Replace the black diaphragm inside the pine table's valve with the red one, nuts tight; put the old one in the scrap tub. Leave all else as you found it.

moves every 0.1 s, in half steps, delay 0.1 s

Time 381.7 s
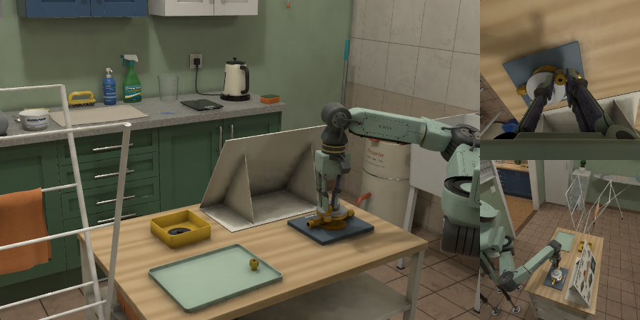C519 R567648593500600500404500471021e656605595

R498500499500508500500
R498500499500546500500
R498500499500586500500
R498500499500606500500e506452481
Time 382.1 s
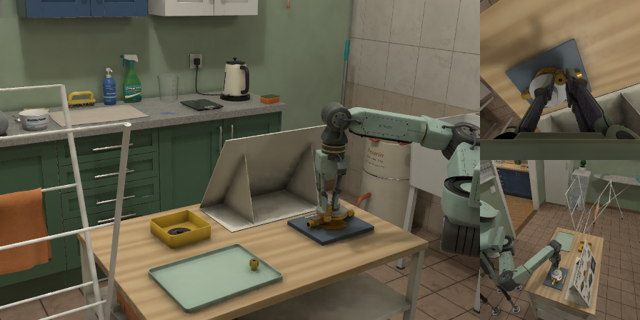C519 R567648593500600500400500493021e656603595

R498500499500612500500
R498500499500612500500e501478490
R498500499500614500500e501498498
R497500501500612500500e499506504
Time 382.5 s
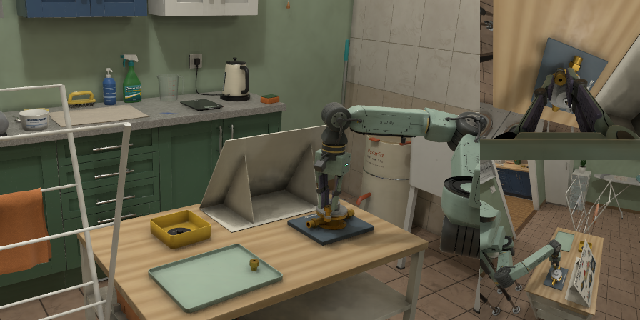C519 R567648593500600500434500575021e657596591

R497500501500614500500e500498500
R497500501500610500500e500500500
R497500501500614500500e501496498
R497500501502612501500e499502502
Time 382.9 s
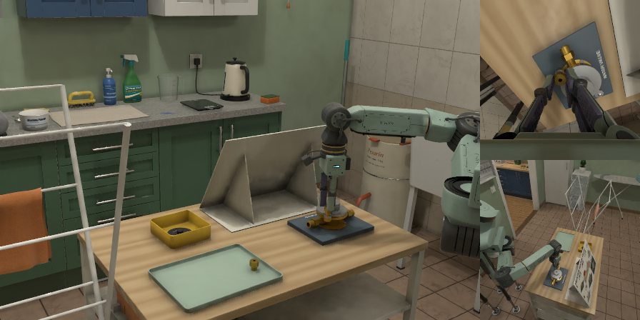C519 R567648593500600500511500599021e657596591

R499500502502610501500e501496498
R499500502502610501500e500500500
R499500502502612501500e499508504
R499500502500612500500e499502502
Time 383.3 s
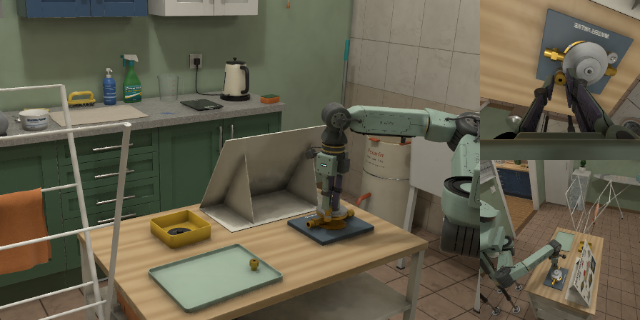C519 R567648593500600500574500567021e657596591

R499500502500608500500e498498499
R499500502500592500500e499504502
R499500502500572500500
R501500503500564500500e502488494
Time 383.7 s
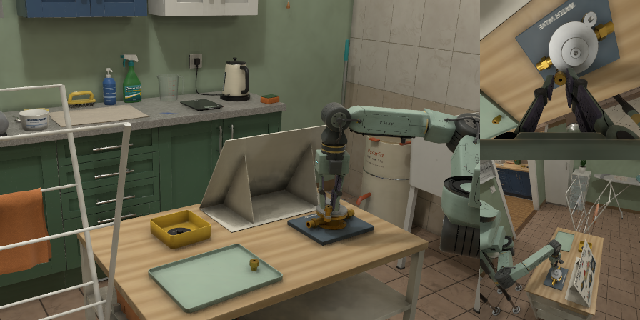C519 R567648593500600500600500495021e657596592

R501500503502562501500e499506502
R502500501502564501500e499506502
R502500501500560500500
R500500500500500500500
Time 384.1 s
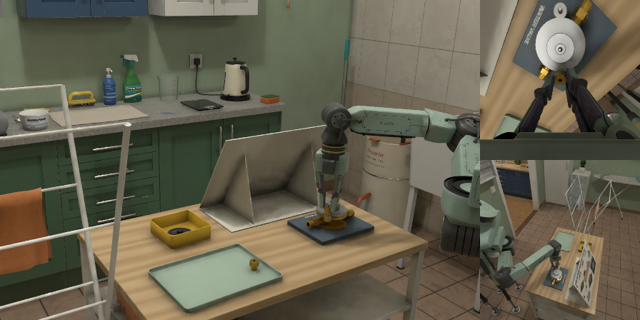C519 R567648593499600500590501457021e657597592

hold
hold
hold
hold
R500500500500502500500
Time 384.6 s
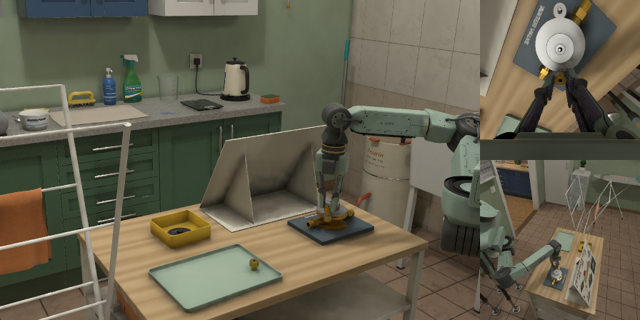C519 R567648593499600500592501461021e657597592

R500500500500520500500
R500500500500540500500
R500500500500552500500e497506503
R500500500499550497500e496512507
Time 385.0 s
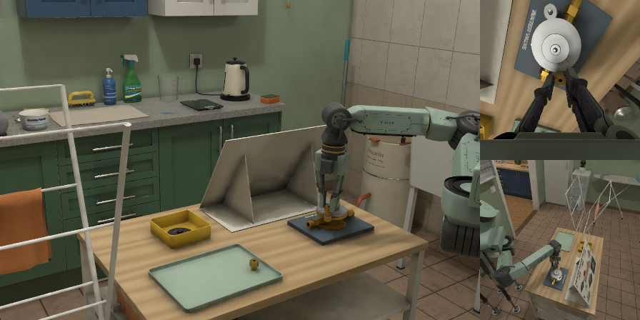C519 R567648593500600501583501444021e657595591

R500500500498530499500
R500500500500512500500
hold
hold
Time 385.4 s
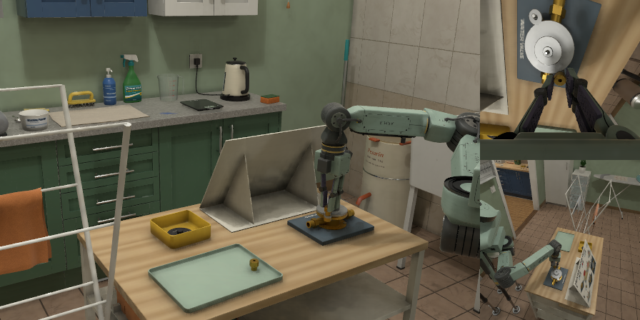C519 R567648593500600500572500430021e657596592

R500500500500502500513
hold
hold
hold
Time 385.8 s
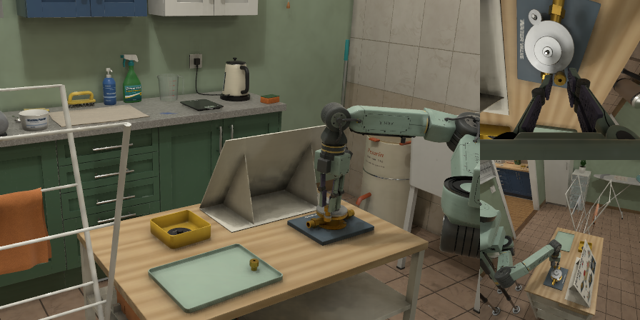C519 R567648593500600500571500430031e657596592

hold
hold
R498492499
R498478499
R496466494503488503500
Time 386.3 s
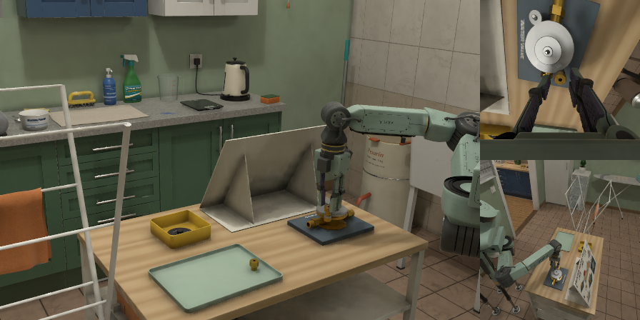C519 R567647593500600500571500430034e657596592

R489458484508468509500
R474466469514446515500e503514505
R454484447522430522500e496528513
R440504432530422524500
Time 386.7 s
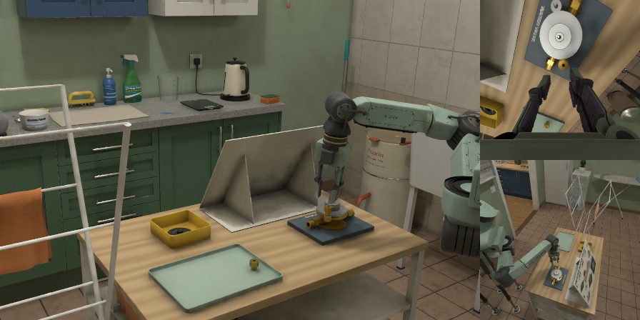C519 R563639588491599507588512454034e657595591

R432518423537416523500
R427524420539412515500
R424524418539408502500
R423522420533408490500
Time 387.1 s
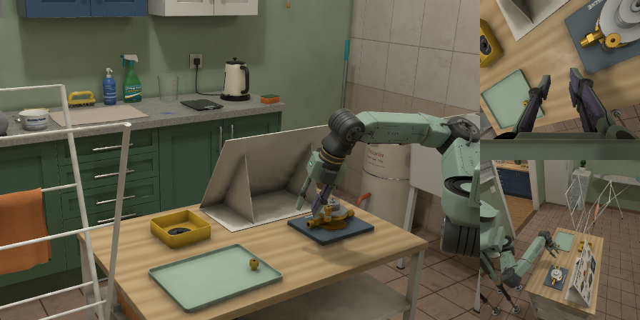C519 R548643571469593520594527521034e651600595

R422522422525410476500
R420522423515412467500
R418522423507410460500e344504489
R419524425499412458500e342520480
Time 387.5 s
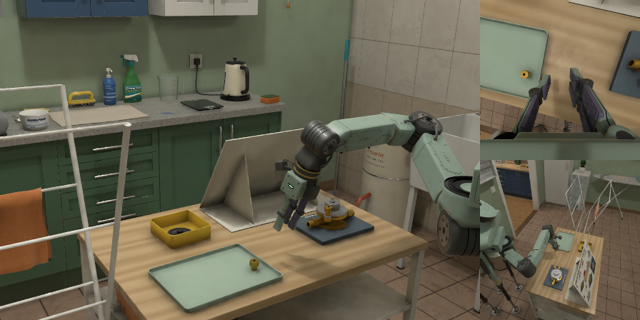C519 R531647555475596515562504578034e625597596

R426528432492418460500
R440534447490430467500
R459542464492446480500
R479540481495466490500
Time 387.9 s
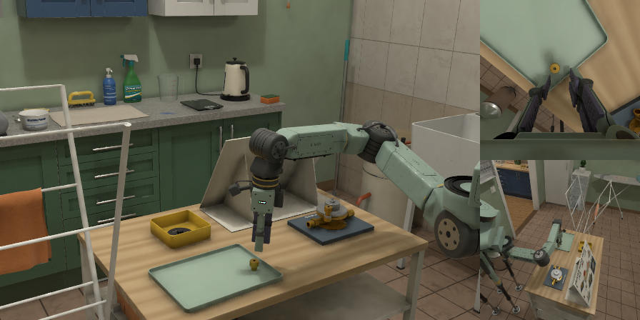C519 R516654541498600502510498599034e594602591

R494530494497484497500
R498518499
hold
hold
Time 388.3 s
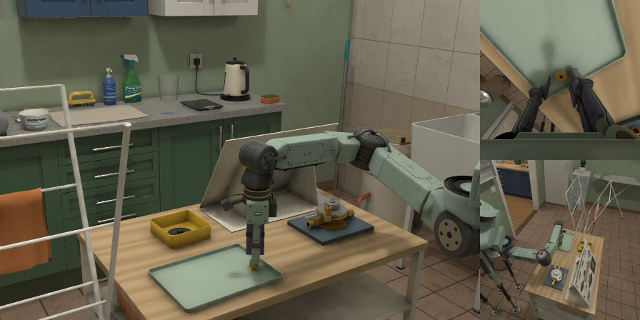C519 R514660540501600500499500600034e589607590

hold
R497508501
R495518503
R496518501
R500512500
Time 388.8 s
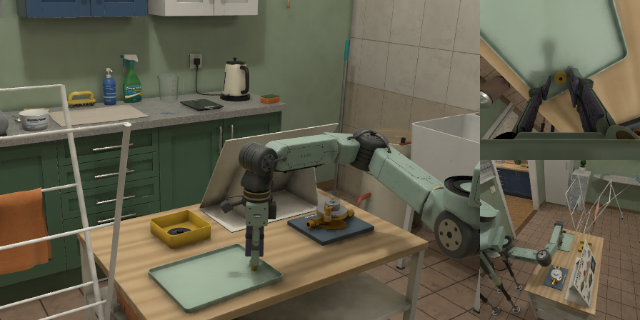C519 R514662540500600500499500600034e589608590

R502506501
hold
hold
hold
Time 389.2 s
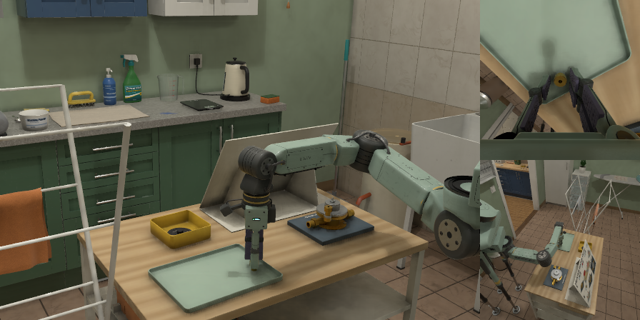C519 R514663540500600500499500600034e589609590

R500500500500500500483
hold
hold
hold
hold
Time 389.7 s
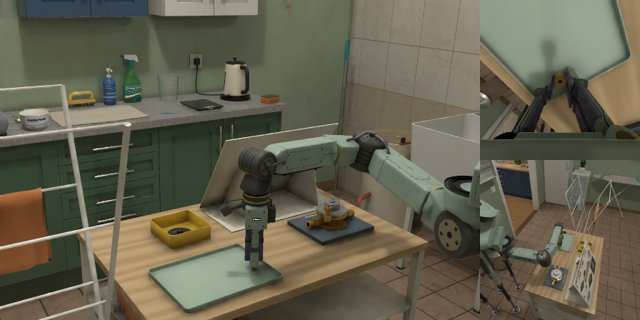C519 R514663540500600500499500600022e589609590

hold
R500492500
R500478500
R506460508500490500500
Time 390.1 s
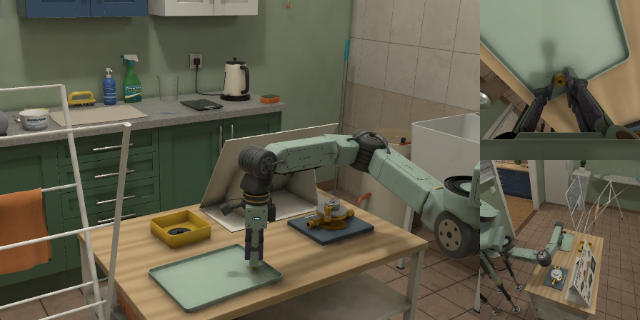C519 R514662540500600500499500600021e589609590

R517444520500468500500
R536436543500448500500
R557440569500436500500
R572450589500426500500e596484529
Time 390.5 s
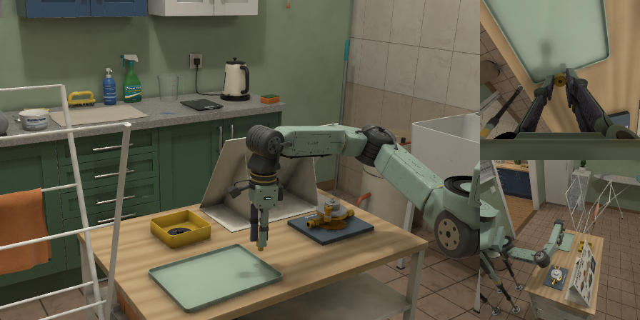C519 R519650547500600500472500596021e594605592

R580462598501420498500e605490528
R581470600501416498500e607488520
R582476598501414498500e606486511
R583476601503410499500e606488505
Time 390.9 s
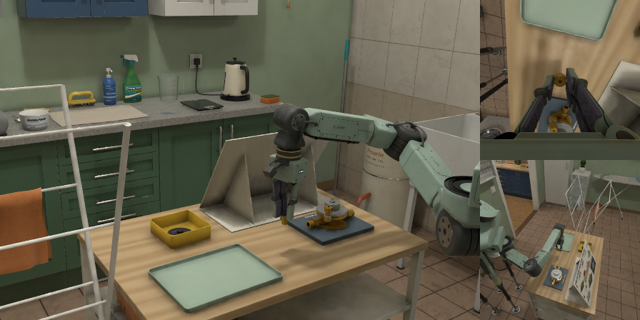C519 R536642568499600500422500563021e616603598

R582476598501410498500e600486497
R582476603501408498500e599478488
R581476600501410498500e588488487
R581480600503414499500e579492484
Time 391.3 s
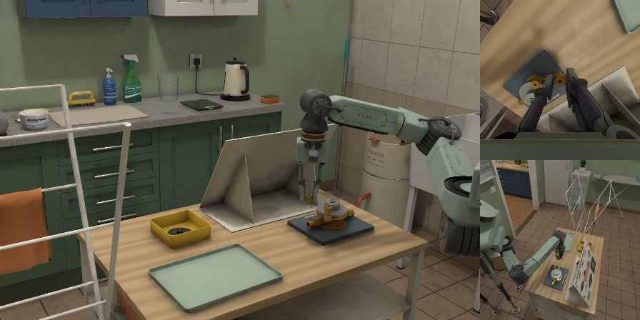C519 R556636592499600500400499492021e643600597

R581486600503418499500e573494482
R580500598501422498500e564500483
R569518584501430498500e552516490
R552536565501442498500e541512490
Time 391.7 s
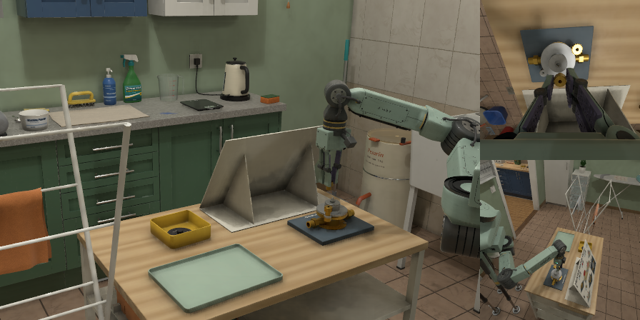C519 R571636610500600500417500445021e655600594

R528544537503462499500e528506492
R510540514502480501500e515510499
R501528503
R500516500500498500500
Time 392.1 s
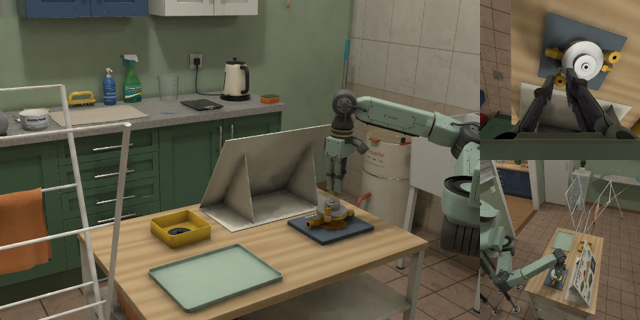C519 R577644617500600500433500426021e661603593

hold
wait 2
R498500499
R499504497
R501508498
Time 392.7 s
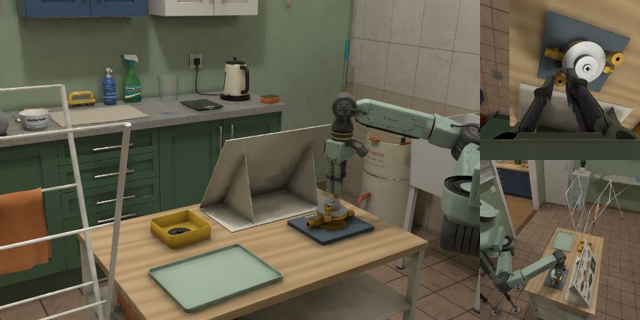C519 R577645617500600500433500426021e661604593

R501510498
R500510500
R500506500
R500504500
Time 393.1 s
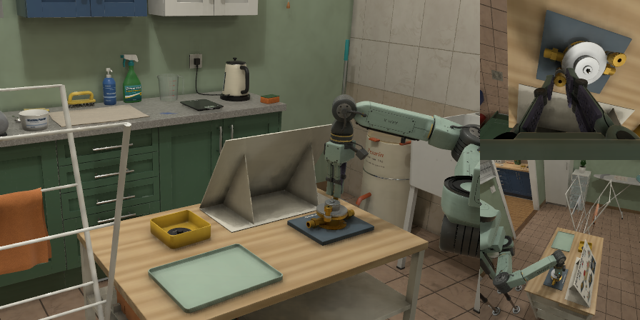C519 R577647617500600500433500426021e662605593

hold
hold
R498500499500546500500
R498500499499594502500
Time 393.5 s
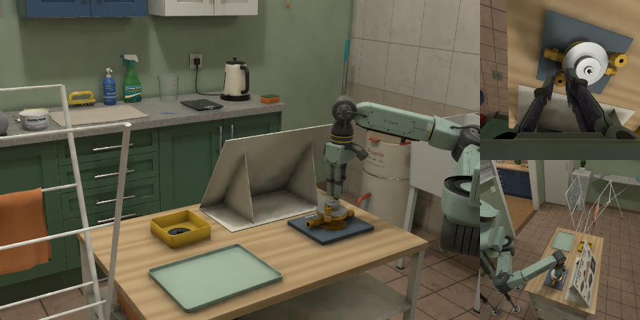C519 R577648617500600500430500428021e662604593

R498500499499614502500
R498500499500612500500
R498500499500612500500e501462484
R500500500500612500500e501478490
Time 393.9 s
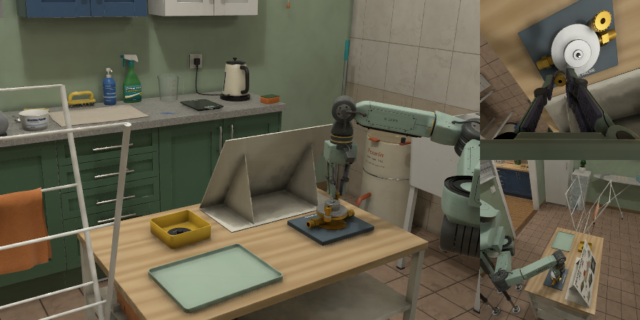C519 R577648617500600500400500492021e662599591

R500500500500612500500e501494496
R500500500500612500500e501506503
R500500500500614500500e501506503
R500500500500614500500e501496498
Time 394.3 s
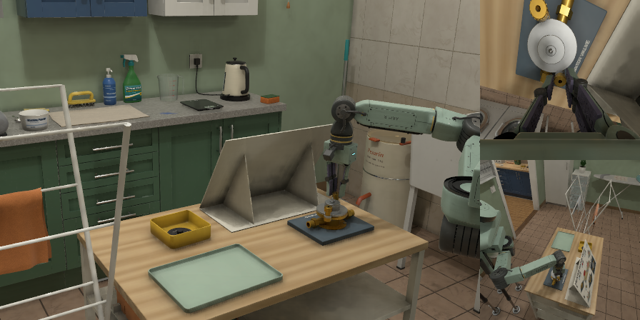C519 R577648617500600500436500577021e662597590

R500500500500612500500e500500500
R500500500500612500500
R500500500500614500500e502502501
R500500500500614500500
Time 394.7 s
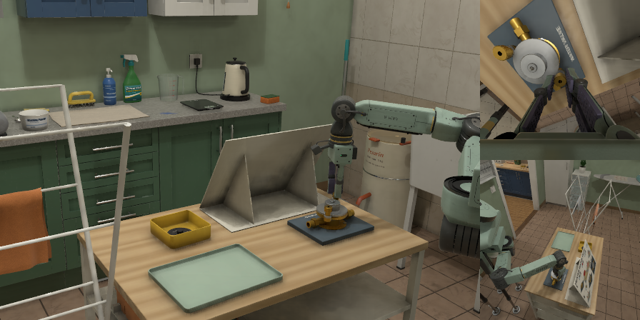C519 R577648617500600500503500600021e662595589

R500500500500614500500e499504502
R501500498500616500500e500502500
R501500498500612500500e501512504
R501500498500614500500e499504502
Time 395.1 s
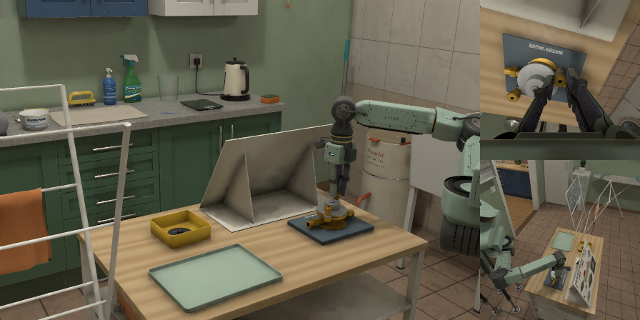C519 R577648617500600500577500564021e662596590

R501500498500612500500e498498499
R501500498500612500500e498498499
R499500497498612499500e499494497
R499500497497614501500e499502502
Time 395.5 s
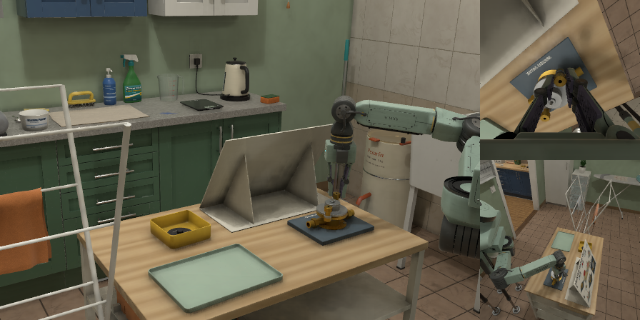C519 R577648617500600501599500485021e662596590

R499500497500614500500e501496498
R499500497500614500500e499504502
R498500499500612500500e500500500
R498500499499604502500
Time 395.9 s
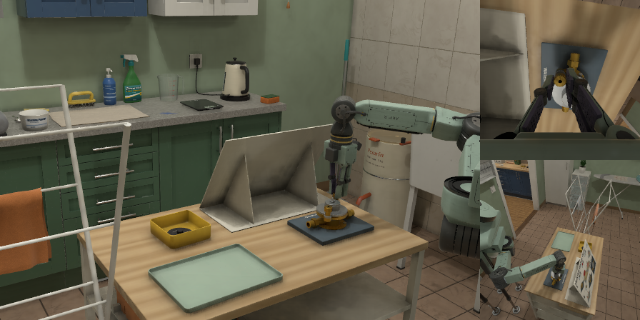C519 R577648617500600501554500416021e662596590

R498500499499566502500
hold
hold
hold
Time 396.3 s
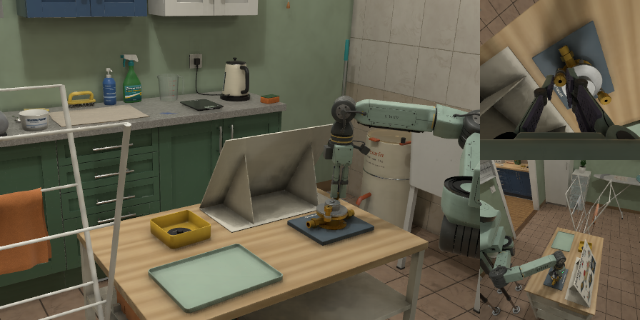C519 R577648617500600500506500400021e662593588

R496500499500500500510
R496500499500500500507
hold
hold
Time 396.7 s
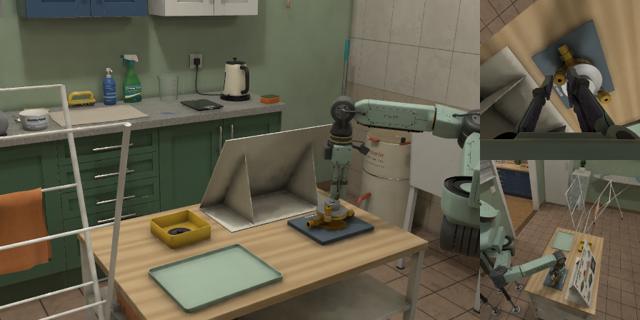C519 R576648617500600500506500400028e662593588

R502500501500472500500
R500500500500426500500
R500500500500392500500
R500500500500382500500
